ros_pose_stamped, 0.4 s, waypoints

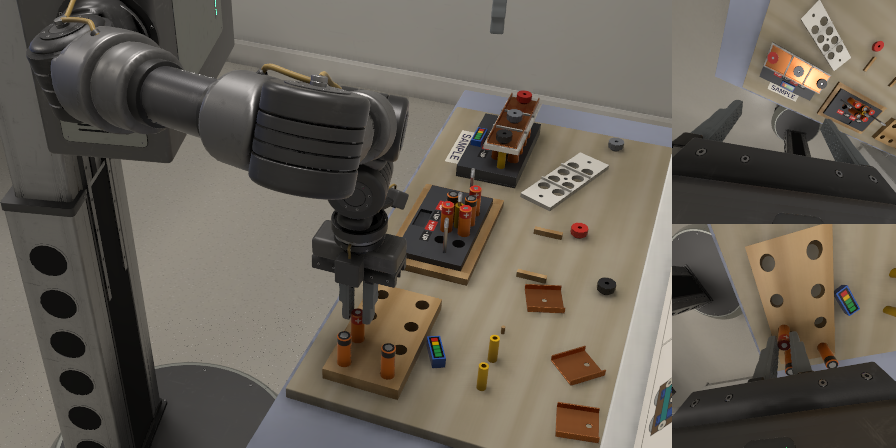R 397 -266 85, 0 0 -100, 98 -22 0, 17. L 546 271 277, 0 0 -100, 0 -100 0, 110. Base. Camera 526 -1225 949, -13 79 -60, 99 16 -1
right_pose: {position: {x: 0.3970, y: -0.2657, z: 0.0845}, orientation: {x: 0.780, y: 0.626, z: -0.001, w: 0.000}}
right_gripper: {position: 0.0171}
left_pose: {position: {x: 0.5464, y: 0.2710, z: 0.2767}, orientation: {x: 1.000, y: 0.000, z: 0.000, w: 0.000}}
left_gripper: {position: 0.1100}
base: {forward: 0.0000, left: 0.0000, turn_left: 0.000}

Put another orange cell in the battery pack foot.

right_pose: {position: {x: 0.4031, y: -0.2475, z: 0.1252}, orientation: {x: 0.767, y: 0.642, z: -0.001, w: 0.000}}
right_gripper: {position: 0.0115}
left_pose: {position: {x: 0.5466, y: 0.2708, z: 0.2767}, orientation: {x: 1.000, y: 0.000, z: 0.000, w: 0.000}}
base: {forward: 0.0002, left: 0.0000, turn_left: 0.000}
